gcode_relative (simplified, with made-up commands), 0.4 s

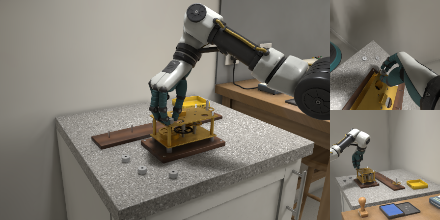R 508 -291 977, 0 0 -100, 38 93 0, 17, tips 13 31 125, 24 63 126, 6 62 125, -10 43 56, -22 42 51. Base. Camera 198 306 1227, 45 -83 -32, -88 -48 0

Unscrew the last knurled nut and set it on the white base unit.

G91 G1 X-1.2 Y-0.1 Z0.5 A-0.1 B-0.2 C-46.1 S23.1
M100 (thumb) 0.6 -1.8 0.1
M100 (index) -1.1 -0.7 0.0
M100 (middle) 0.0 3.4 0.3
M100 (ring) -0.2 -1.1 5.4
M100 (little) 0.1 -2.7 6.1
